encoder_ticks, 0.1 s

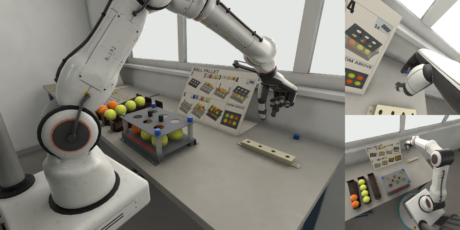R joints 21 31 88 -5 28 -9, 749 -232 120, 0 1 -100, 94 -35 -1, 22, tips 21 36 176, 21 97 178, 9 62 105, -14 57 94, -30 56 85. Torso joints 474. Base. Camera -85 -450 436, 69 63 -37, 66 -75 -4
2283,2402,3048,1988,2371,1948,22,21,36,176,21,97,178,9,62,105,-14,57,94,-30,56,85,474,0,0,2048

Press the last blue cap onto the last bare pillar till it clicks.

2292,2477,2959,1847,2383,2128,22,21,36,177,21,97,178,9,62,104,-14,57,93,-30,56,85,474,0,0,2048
